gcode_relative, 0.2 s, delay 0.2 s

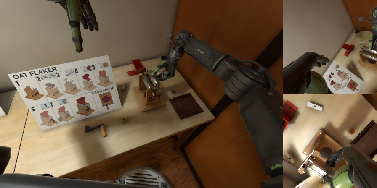R 578 -20 965, -37 79 -49, 19 -45 -87, 25, tips 16 30 124, 24 71 125, 7 71 125, -10 43 56, -22 42 51. L 425 186 1250, 0 0 -100, -100 0 0, 96, tips 15 12 123, 21 -106 124, 4 -106 125, -13 -107 122, -28 -104 102. Base. Head 5 52. Camera 100 7 1421, 61 5 -79, 9 -100 0

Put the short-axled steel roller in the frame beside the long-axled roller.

T1 G91 G1 X0.9 Y-0.3 Z-5.2 A0.0 B0.0 C0.0 S10.3
